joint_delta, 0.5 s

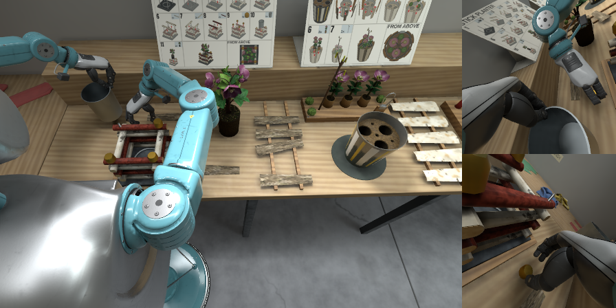R joints 87 14 -96 54 124 -68 -80, 530 -35 54, 0 0 -100, -34 94 0, 40, tips 15 19 124, 24 75 125, 7 74 125. L joints 118 20 -126 75 125 -34 -12, 607 70 173, 0 0 -100, -64 77 0, 0, tips 16 -40 124, 21 -50 126, 5 -52 125. Torso joints 321. Base. Camera -66 -356 787, 51 -1 -86, -3 -100 -1

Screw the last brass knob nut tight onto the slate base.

R459484507457485512461489t500505500i500494500m500494500 L501499500500500498500500t508460475i497527486m500513493
